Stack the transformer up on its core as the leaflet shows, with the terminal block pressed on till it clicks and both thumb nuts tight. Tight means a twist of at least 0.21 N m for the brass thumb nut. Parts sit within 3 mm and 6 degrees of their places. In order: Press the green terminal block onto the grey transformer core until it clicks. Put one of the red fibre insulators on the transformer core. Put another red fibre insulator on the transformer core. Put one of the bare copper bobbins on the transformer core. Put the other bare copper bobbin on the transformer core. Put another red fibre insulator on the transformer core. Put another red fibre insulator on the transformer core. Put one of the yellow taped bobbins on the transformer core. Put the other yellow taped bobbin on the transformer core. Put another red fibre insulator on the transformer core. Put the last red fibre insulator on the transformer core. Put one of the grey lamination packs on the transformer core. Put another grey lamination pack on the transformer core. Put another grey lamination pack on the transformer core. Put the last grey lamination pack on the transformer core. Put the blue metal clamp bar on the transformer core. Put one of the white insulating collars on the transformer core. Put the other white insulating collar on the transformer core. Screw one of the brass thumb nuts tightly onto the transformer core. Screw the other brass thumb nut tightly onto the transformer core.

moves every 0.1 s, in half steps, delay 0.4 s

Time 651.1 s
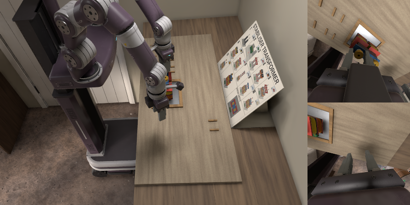C551 R489712404499600500544501410040e453598424 L497711470501600500553500415034e457608504

L498498501499386498500
L497498502499388498500
L497498502500394500500
L498498501500434500500
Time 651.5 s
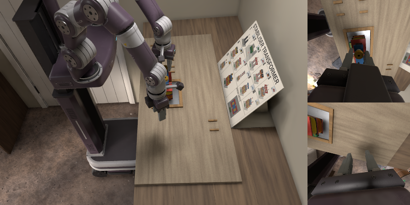C551 R489712404499600500544501410040e453598424 L497711470501600500598499482034e457608504

L498498501500476500500
hold
hold
L498498504500500500466
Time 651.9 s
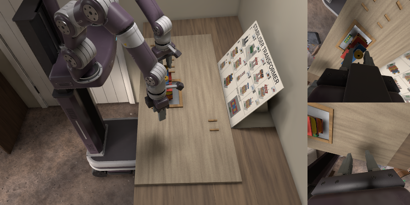C551 R489712404499600500544501410040e453598424 L497711470501600500583499556034e457608504

hold
hold
hold
L498500501499508498500
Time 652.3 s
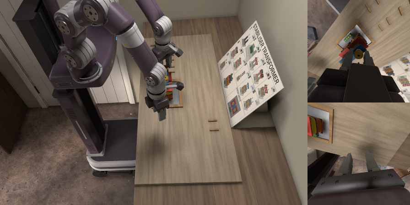C551 R489712404499600500544501410040e453598424 L497711470501600500580499560034e457608504

L498500501500546500500
L498500501500588500500
L497500502500610500500
L497500502500614500500
L497500502500612500500
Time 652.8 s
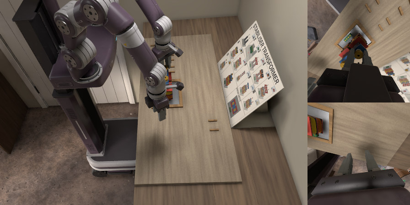C551 R489712404499600500544501410040e453598424 L497711470501600500581499558027e457608504

L498500504500612500500
L498500504500614500500
L498500504500614500500
L498500504500614500500
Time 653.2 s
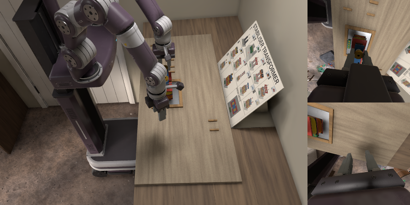C551 R489712404499600500544501410040e453598424 L497711470501600500599499490027e457608504

L498500504500614500500
L498500504500614500500
L498500504500612500500
L498500504500612500500
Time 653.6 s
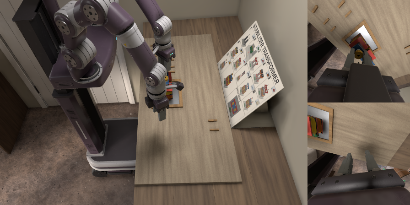C551 R489712404499600500544501410040e453598424 L497711470501600500559499419027e457608504

L498500504502614499500
L498500504502614499500
L498500504502612499500
L498500504503612500500
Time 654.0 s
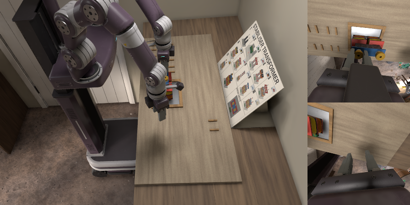C551 R489712404499600500544501410040e453598424 L497711470501600499480500402027e457608504

L498500504503614500500
L498500504500614500500
L498500504500614500500
L500500503500614500500
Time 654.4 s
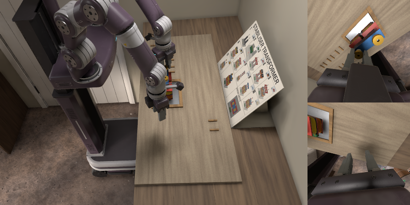C551 R489712404499600500544501410040e453598424 L497711470501600499414501449027e457608504

L500500503502614499500
L500500503500612500500
L500500503500612500500
L500500503500612500500
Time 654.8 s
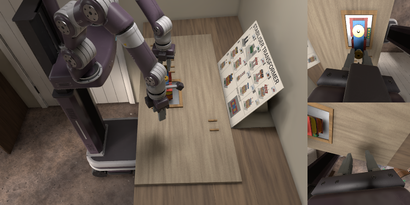C551 R489712404499600500544501410040e453598424 L497711470501600499402501519027e457608504

L500500503500614500500
L500500503500614500500
L500500503500606500500
L500500503499568498500
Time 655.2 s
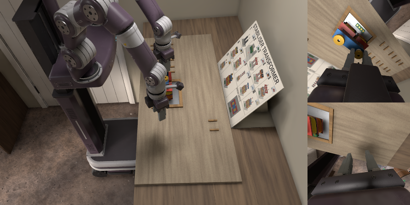C551 R489712404499600500544501410040e453598424 L497711470501600500457500590027e457608504

hold
L498500501500504500500
hold
hold
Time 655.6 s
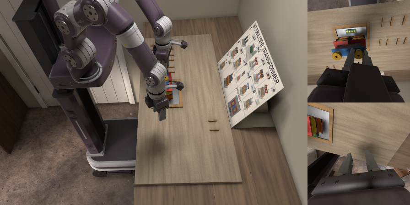C551 R489712404499600500544501410040e453598424 L497711470500600500536500593027e457608504

L498500501500498500510
L498500501500498500507
hold
hold
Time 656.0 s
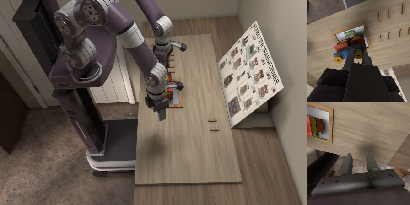C551 R489712404499600500544501410040e453598424 L497711470501600500547500588027e457608504

L498498504499492498500
L498498504499454498500
L498498501500412500500
L498498501500392500500
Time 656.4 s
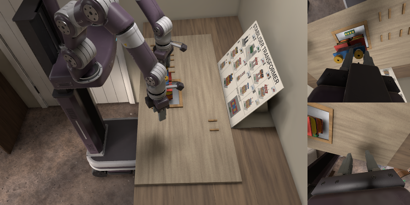C551 R489712404499600500544501410040e453598424 L497712470500600500546500589034e457608503

L498498501500388500500
L497498502500386500500
L498498501500386500500
L500498503500388500500
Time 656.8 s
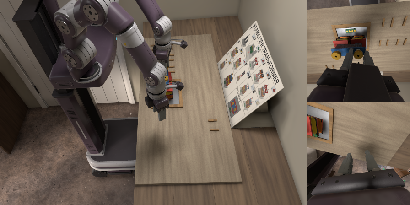C551 R489712404499600500544501410040e453598424 L497712470501600500515500599034e457608504

L500498503500388500500
L497498502500386500500
L497500502500386500500
L497500502500388500500
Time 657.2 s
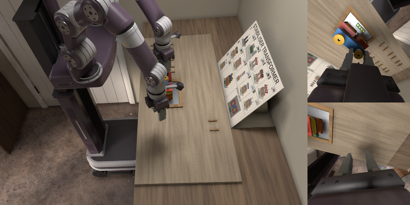C551 R489712404499600500544501410040e453598424 L497712470501600500437501578034e457608504

L498498501500388500500
L498498501500386500500
L500498503500386500500
L498498504500388500500
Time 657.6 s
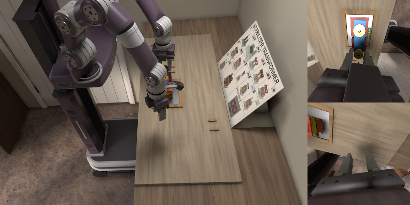C551 R489712404499600500544501410040e453598424 L497712470501600500400501506034e457608504

L497498502500388500500
L497498502499386498500
L498498501499386498500
L498498501500388500500
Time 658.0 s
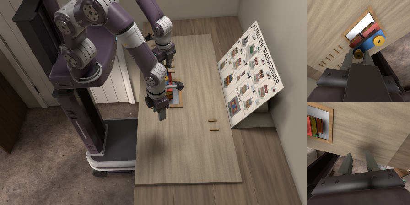C551 R489712404499600500544501410040e453598424 L497712470501600500428500430034e457608503

L498498501500388500500
L497498502500386500500
L497498502499386498500
L497498502499388498500
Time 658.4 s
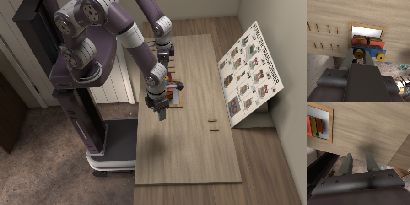C551 R489712404499600500544501410040e453598424 L497712470501600500493500400034e457608504

L498498501499388498500
L500498503500386500500
L500498503500386500500
L498500501499388498500
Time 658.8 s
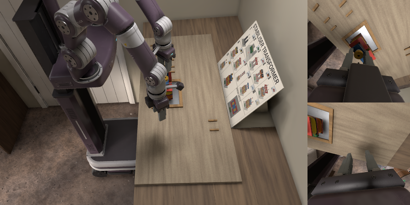C551 R489712404499600500544501410040e453598424 L497712470501600500576499436034e457608503

L497498502499396498500
L497498502500432500500
L498498501500474500500
hold
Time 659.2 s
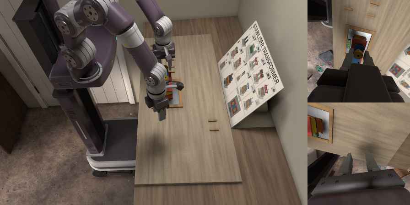C551 R489712404499600500544501410040e453598424 L497712470501600500599499513034e457608503

hold
L497498502500500500466
hold
hold
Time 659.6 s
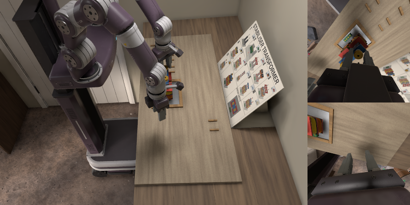C551 R489712404499600500544501410040e453598424 L497712470501600500580499560034e457608503

hold
L498498504500508500500
L498498504500548500500
L498498504500588500500
